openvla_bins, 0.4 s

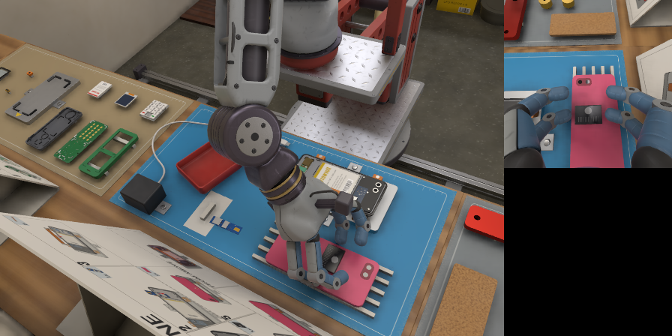R 136 136 620, 58 72 38, -52 69 -50, 48, tips 18 -32 131, 18 32 131, -18 32 131, -18 -32 131. Camera 1404, -12 -64 -76

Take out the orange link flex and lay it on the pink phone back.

122 110 124 144 108 143 69 128 134 128 128 122 128 128 121 128 128 136 128
